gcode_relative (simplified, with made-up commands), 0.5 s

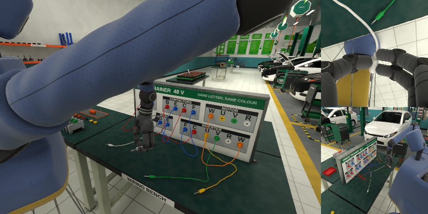R 479 -147 212, -16 0 -99, 6 -100 -1, 4, tips 0 -15 159, 15 11 159, -15 13 161. Base. Camera 221 -688 642, 53 78 -34, 83 -56 1

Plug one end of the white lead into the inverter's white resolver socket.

G91 G1 X42.1 Y-104.2 Z59.9 A0.1 B-0.3 C-38.6 S0.0
